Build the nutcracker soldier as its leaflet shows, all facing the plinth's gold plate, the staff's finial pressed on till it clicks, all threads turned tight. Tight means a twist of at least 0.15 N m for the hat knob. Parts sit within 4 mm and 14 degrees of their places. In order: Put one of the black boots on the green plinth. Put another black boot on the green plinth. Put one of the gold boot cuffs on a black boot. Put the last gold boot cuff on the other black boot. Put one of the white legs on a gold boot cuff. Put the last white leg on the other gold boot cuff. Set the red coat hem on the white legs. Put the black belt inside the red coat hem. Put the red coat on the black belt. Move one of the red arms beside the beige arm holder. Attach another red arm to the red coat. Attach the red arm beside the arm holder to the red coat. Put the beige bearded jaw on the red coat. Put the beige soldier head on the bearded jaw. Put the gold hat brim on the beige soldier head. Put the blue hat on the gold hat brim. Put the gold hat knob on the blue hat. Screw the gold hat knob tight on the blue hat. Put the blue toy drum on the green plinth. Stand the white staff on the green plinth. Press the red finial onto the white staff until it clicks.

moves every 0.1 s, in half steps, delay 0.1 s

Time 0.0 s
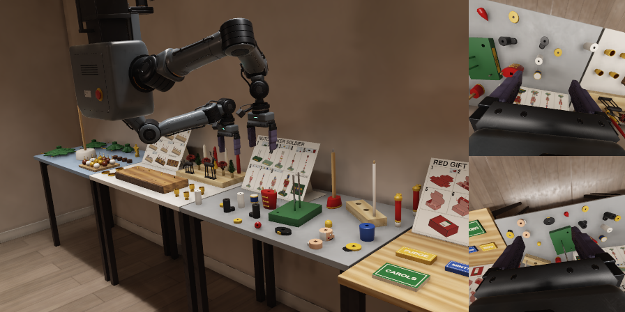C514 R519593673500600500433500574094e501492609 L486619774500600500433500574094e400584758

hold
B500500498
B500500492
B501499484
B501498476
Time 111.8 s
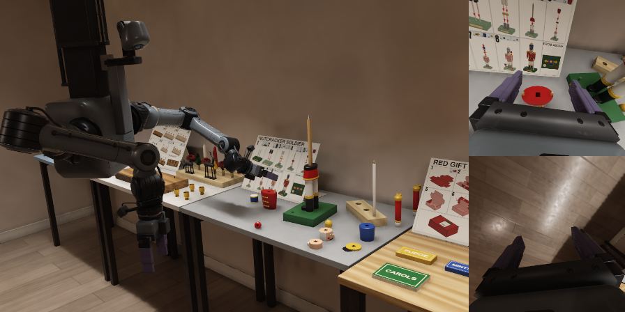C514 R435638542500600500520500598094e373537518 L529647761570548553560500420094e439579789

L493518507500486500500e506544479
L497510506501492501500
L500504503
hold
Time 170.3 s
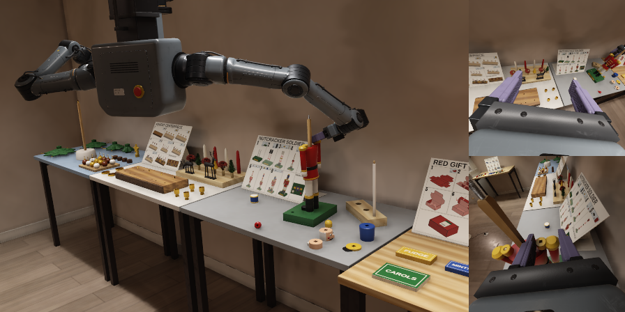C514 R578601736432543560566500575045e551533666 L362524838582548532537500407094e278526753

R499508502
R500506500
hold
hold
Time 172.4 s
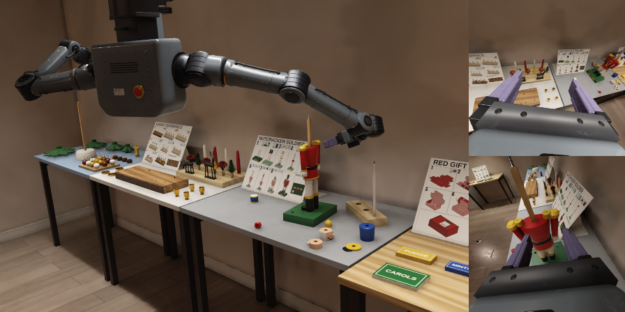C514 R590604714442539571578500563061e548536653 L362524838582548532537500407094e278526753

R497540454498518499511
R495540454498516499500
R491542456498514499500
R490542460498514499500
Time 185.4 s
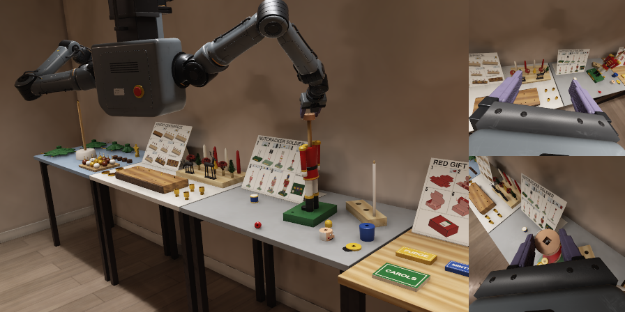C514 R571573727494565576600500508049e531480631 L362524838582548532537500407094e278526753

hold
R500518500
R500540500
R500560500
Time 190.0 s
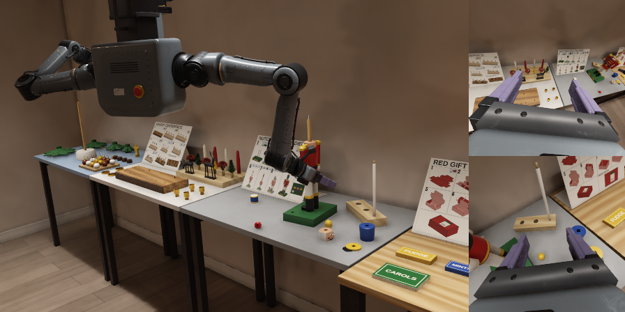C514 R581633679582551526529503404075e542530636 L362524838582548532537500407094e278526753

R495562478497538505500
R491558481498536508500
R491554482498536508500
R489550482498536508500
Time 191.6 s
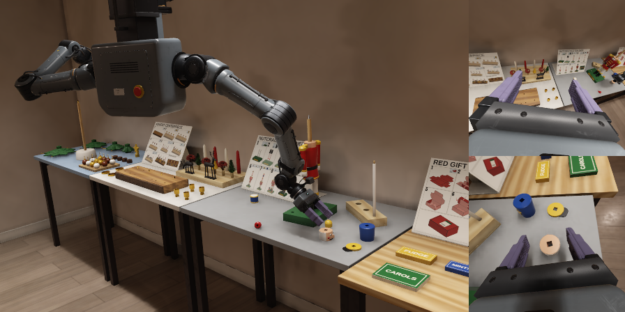C514 R574666666563564456442500418075e532560640 L362524838582548532537500407094e278526753

R502518501500496500500
R503538499500494500500
R505554498500494500500
R506562496500492500500
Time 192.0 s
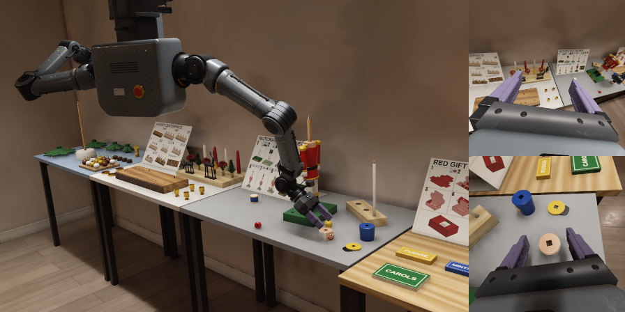C514 R575669666563564457444500417075e532561642 L362524838582548532537500407094e278526753

R506550496
R503532497
R502514501
hold
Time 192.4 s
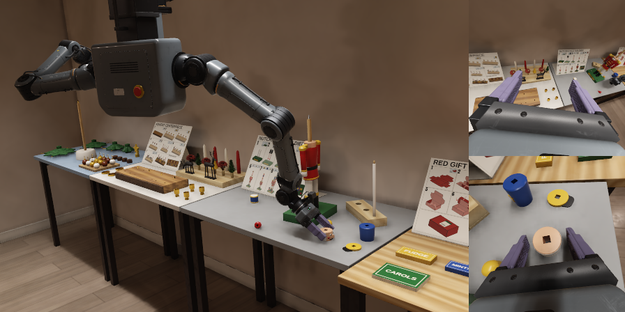C514 R576680666565564459447500415075e531566647 L362524838582548532537500407094e278526753

R500500500
R501500498500498500460
R500500500500498500460
R500500500500500500460
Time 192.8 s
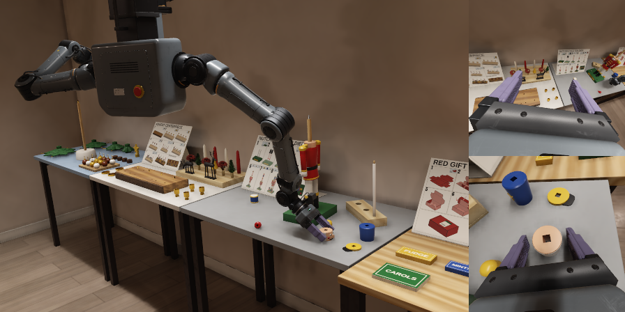C514 R576681666565564460448500415075e531566647 L362524838582548532537500407094e278526753

hold
hold
R500500500500500500460
R500500500500500500490
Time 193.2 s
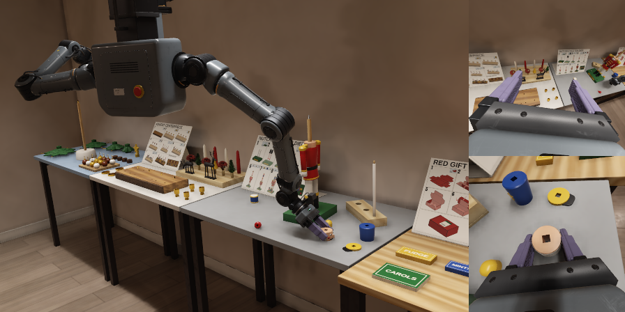C514 R576681666565564460448500415049e531566647 L362524838582548532537500407094e278526753

R500500500500500500490
R500500500500500500490
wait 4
R500482500
R501462503500498500500
R504440506500488500500
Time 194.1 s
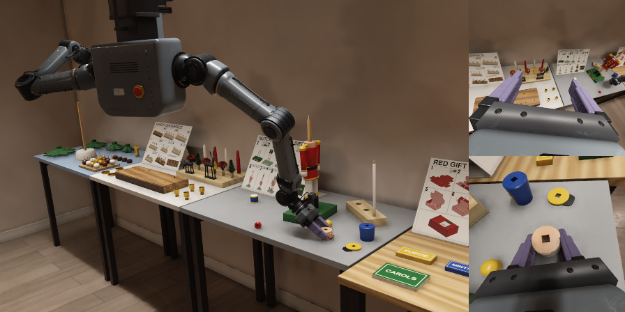C514 R576681666565564460448500415048e532565646 L362524838582548532537500407094e278526753

R502428514501478498500
R501434516499470497500
R501446518498464499500
R498454519500462500500
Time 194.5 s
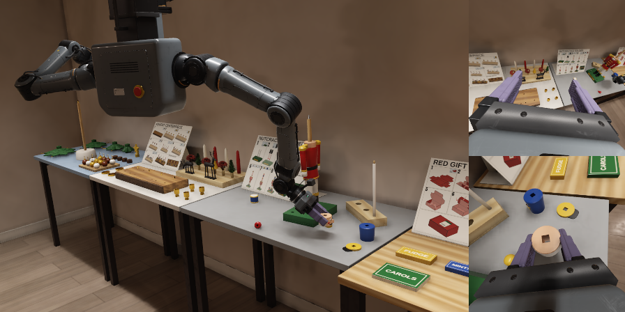C514 R576666668571564470461500408048e538552642 L362524838582548532537500407094e278526753

R499456517501464498500
R500456515501464498500
R501456516501462498500
R501454516499462497500
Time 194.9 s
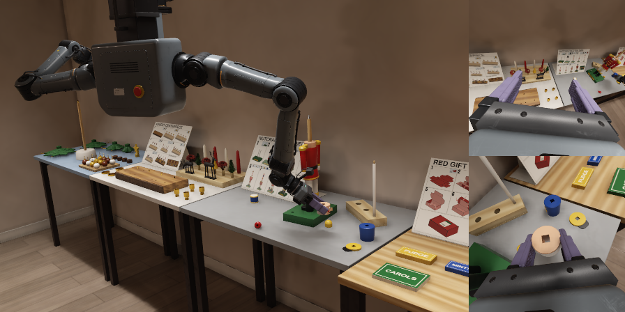C514 R575656672577564491488500401048e542539640 L362524838582548532537500407094e278526753

R501454518499462497500
R498454519501462498500
R499454517501462498500
R497454516501462498500
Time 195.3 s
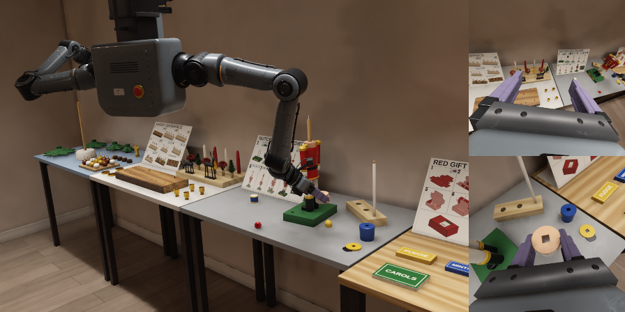C514 R575647676577563510513499401048e542531636 L362524838582548532537500407094e278526753

R497454516501462498500
R497454516503462499500
R495454515502462501500
R495454515500462500500
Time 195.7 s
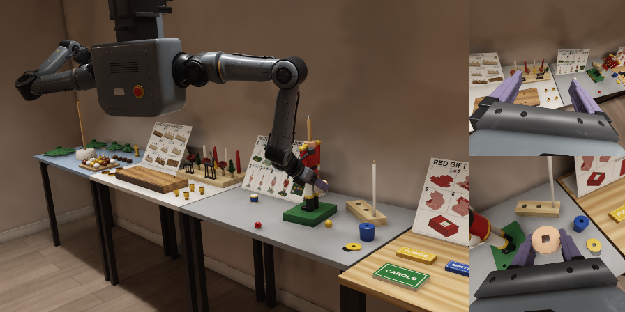C514 R574635680570562535544500410048e542521633 L362524838582548532537500407094e278526753

R493454515500462500500
R494454513500464500500
R496454514500464500500
R493454515502462501500e483450485
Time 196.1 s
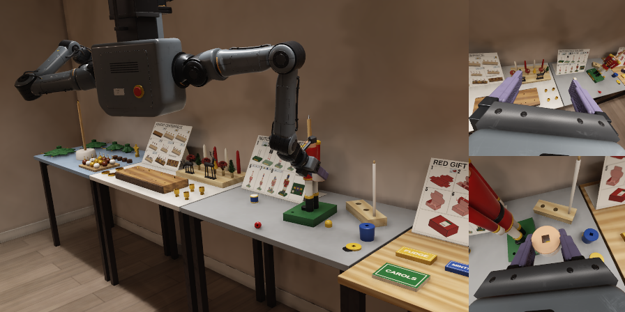C514 R573625683558562553568499426048e540509630 L362524838582548532537500407094e278526753

R491452514502462501500e483450490
R492452512500464500500
R492454512500462500500
R494452513500462500500
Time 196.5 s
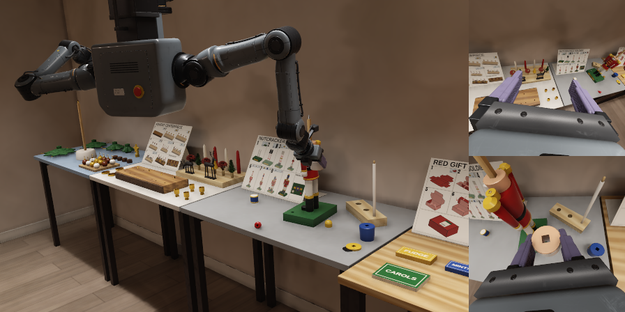C514 R571614686541562567586500448048e536497629 L362524838582548532537500407094e278526753

R492452512500464500500
R492452512500464500500
R492454512500462500500
R492454512500462500500
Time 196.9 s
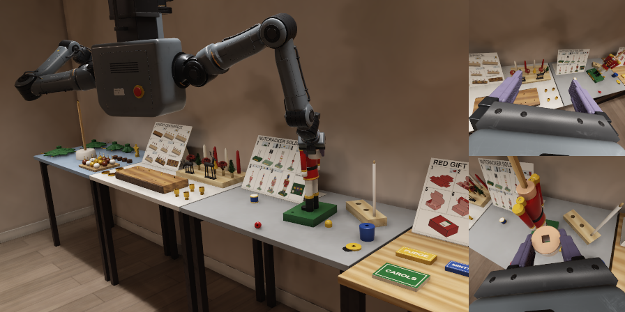C514 R569604688520562576597499475048e534488630 L362524838582548532537500407094e278526753

R492452512499462502500
R492452512499462502500
R492454512500464500500
R493454515500464500500
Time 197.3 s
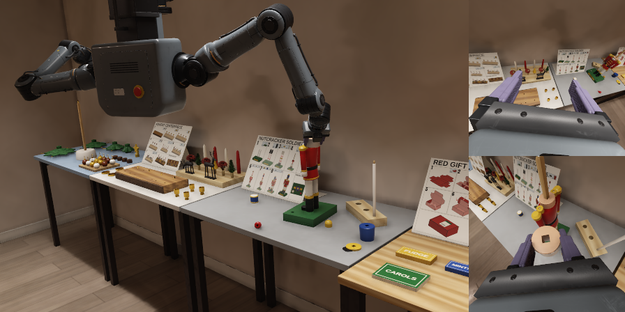C514 R568593691497562578600500504048e532481632 L362524838582548532537500407094e278526753

R491452514500462500500
R493452515500462500500
R492456516500464500500
R492456518498464499500
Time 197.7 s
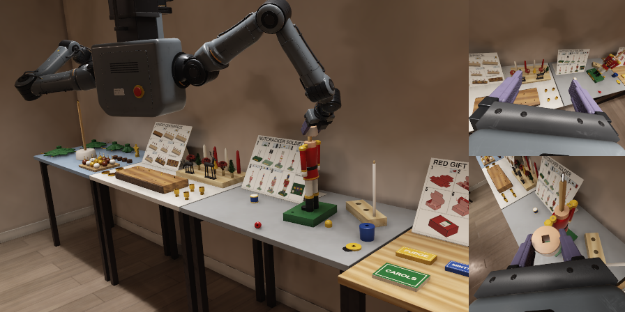C514 R566583694475563574595500532048e531477635 L362524838582548532537500407094e278526753

R493456519498462499500
R494458523500462500500
R494460528500464500500
R492464532498466499500
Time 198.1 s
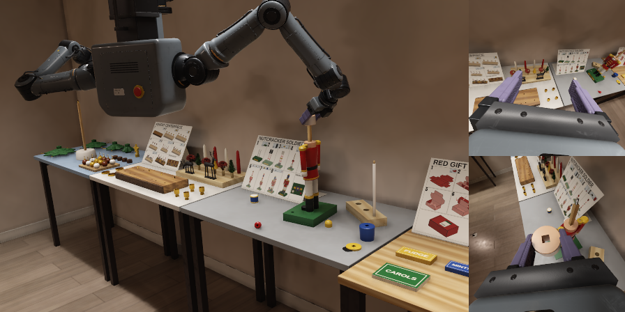C514 R564573698456563564582500557048e533473641 L362524838582548532537500407094e278526753

R494470532498470499500
R496482527500480500500
R498490519500488500500
R499496511500494500500
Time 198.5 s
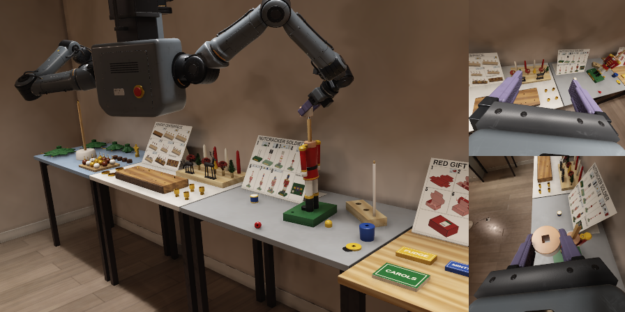C514 R563567705443564552568500574048e535472648 L362524838582548532537500407094e278526753

R501498503
hold
hold
hold
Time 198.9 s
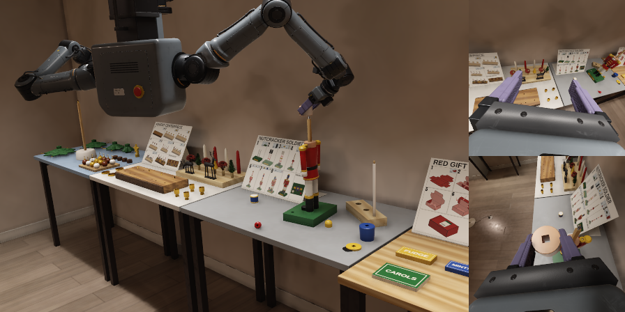C514 R563566706442564550566500576048e535472649 L362524838582548532537500407094e278526753

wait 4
R504500515
R511502534500502500500
R515504549
R518504557500502500500
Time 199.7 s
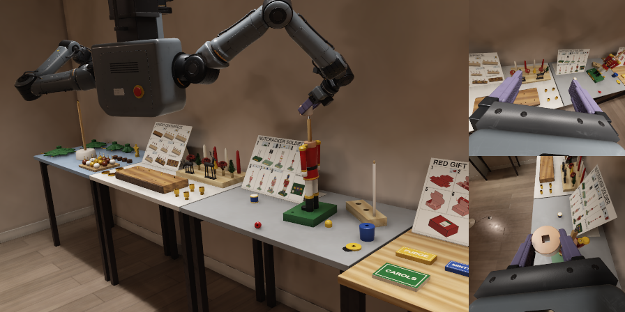C514 R564566710442564551566500575048e536473650 L362524838582548532537500407094e278526753

R520504562500504500500
R519504559
R515508544
R509510528501502498500
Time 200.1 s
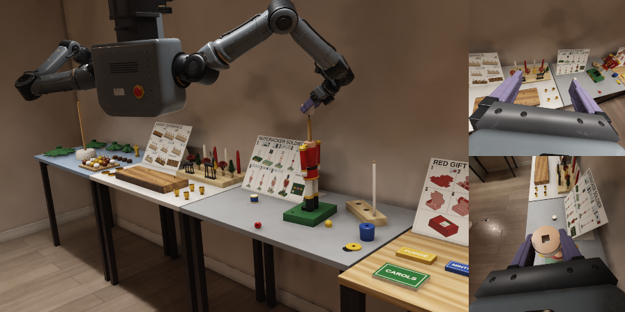C514 R567567721443564551567500574048e541478655 L362524838582548532537500407094e278526753

R503514512
R501518503
R500520500
R500520500
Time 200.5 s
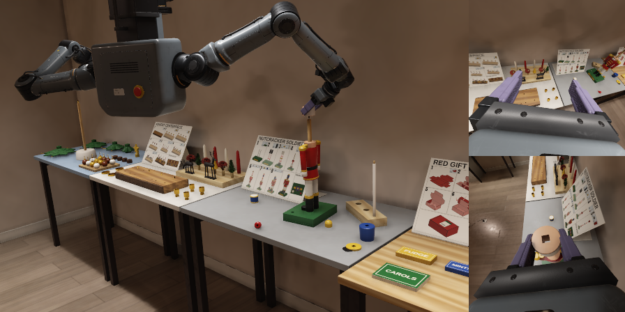C514 R569571727444564552568500574048e543480657 L362524838582548532537500407094e278526753

R500520500
R500516500
R500508500
hold
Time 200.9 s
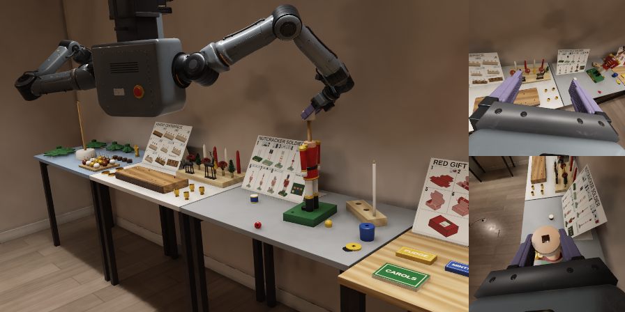C514 R569574727444564552568500574048e544483658 L362524838582548532537500407094e278526753

hold
R500514500
R500530500
R500548500
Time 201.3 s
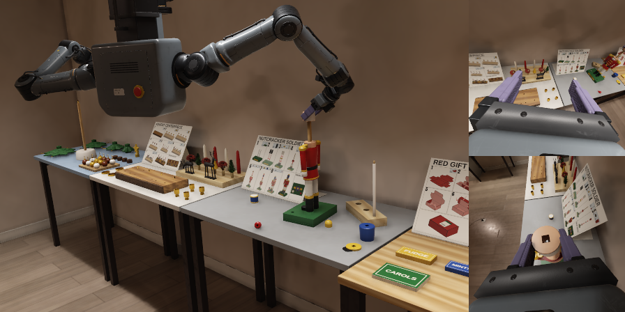C514 R569576727444564552568500574048e544483658 L362524838582548532537500407094e278526753

R500560500
R500566500
R500562500
R500548500500502500500
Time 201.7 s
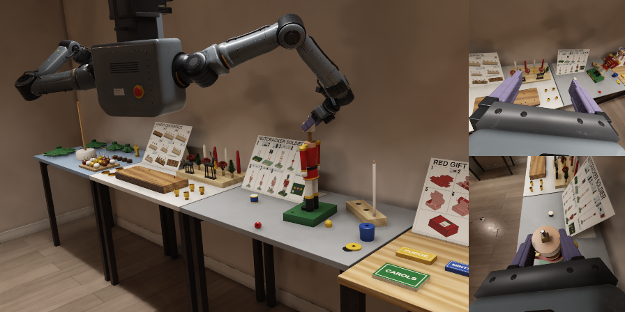C514 R569589727443564552568500574048e548491661 L362524838582548532537500407094e278526753

R502534501
R500522500
R500514500
hold
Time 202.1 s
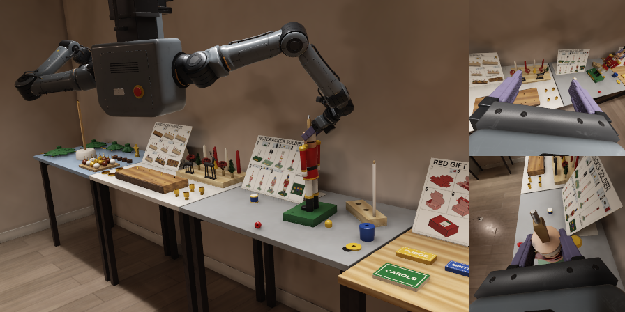C514 R569597727444564552568500573048e550497662 L362524838582548532537500407094e278526753

hold
hold
R500502500500500500516
hold
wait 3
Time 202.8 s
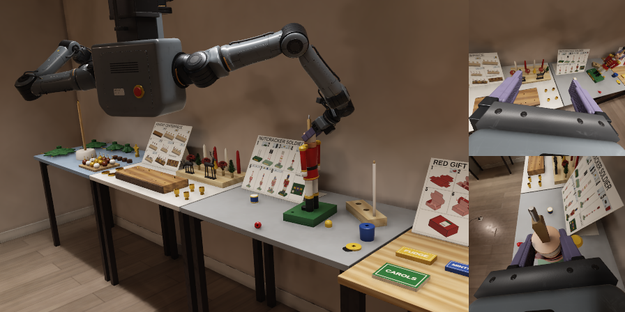C514 R569598727444564552568500573048e550498662 L362524838582548532537500407094e278526753

hold
R501498498
R510488489
R521476479
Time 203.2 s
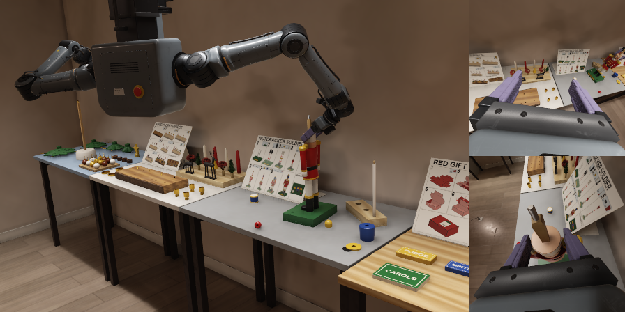C514 R569598727444564552568500573064e550498662 L362524838582548532537500407094e278526753

R535460468
R545450455502504501500
R551446442503516503500
R550452435503526508500
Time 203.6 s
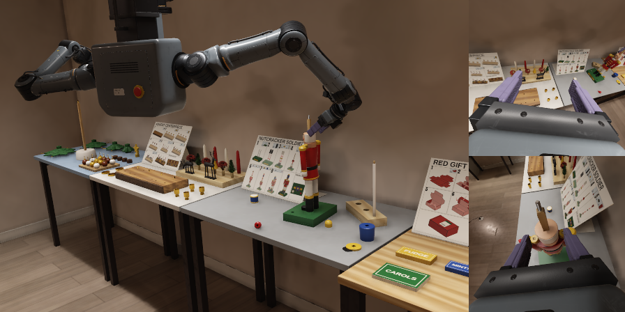C514 R576590720445564554569499572064e548495657 L362524838582548532537500407094e278526753

R546466433505532509500
R542480433506536507500
R537496434505536504500
R534510436505536503505
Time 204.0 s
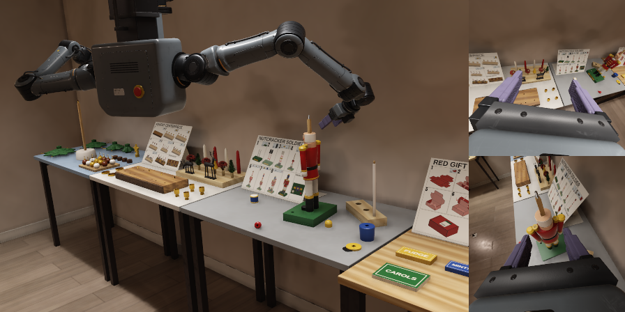C514 R586582707454560565582501557064e544497642 L362524838582548532537500407094e278526753

R529524438504538500500
R524536438503538499515
R520548439499538497500
R516558441497536497500
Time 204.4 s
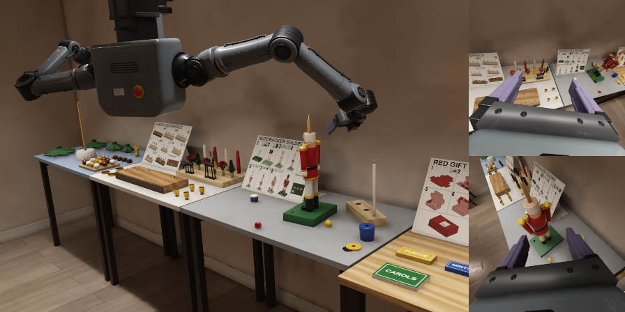C514 R593585693474557578595501532074e540501633 L362524838582548532537500407094e278526753

R513568442495536497500
R512576446491536496500
R509580447488536497500
R506584448486536498500
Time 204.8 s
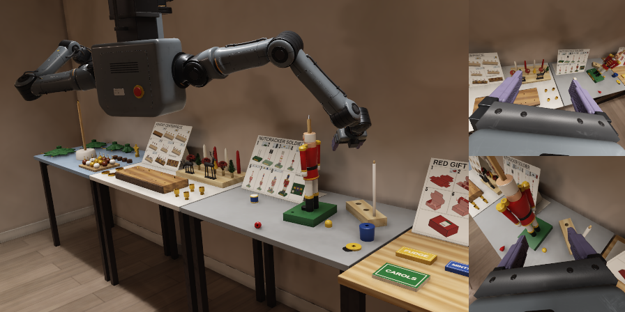C514 R597601679500561580600499501079e539504630 L362524838582548532537500407094e278526753

R503588451482534501500
R501588454479532502500
R500588456479532503500
R499586455478532505500
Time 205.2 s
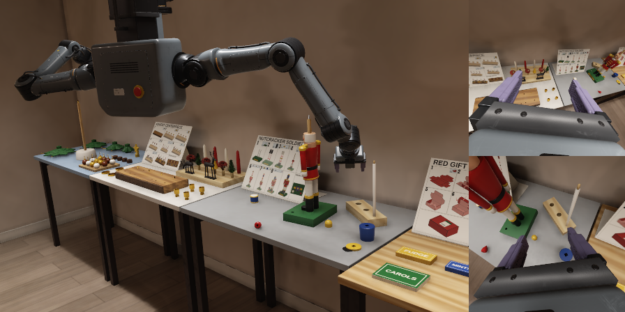C514 R598620668520570569597497475079e540509631 L362524838582548532537500407094e278526753

R497584459476530509500
R497582463475528511500
R496580465476528513500
R496576465475528515500
